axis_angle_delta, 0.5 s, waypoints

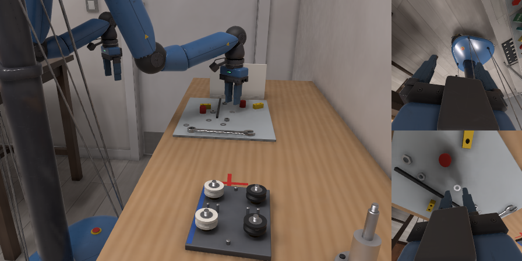R 530 -248 55, 0 0 -100, 14 -99 0, 29. L 276 250 87, 0 0 -100, 0 -100 0, 94. Base. Camera -268 -1132 427, 54 75 -38, 81 -58 0

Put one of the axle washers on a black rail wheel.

right position: -0.1 0.0 -3.5
left position: 0.0 0.0 0.0
base: 0.0 0.0 0.0
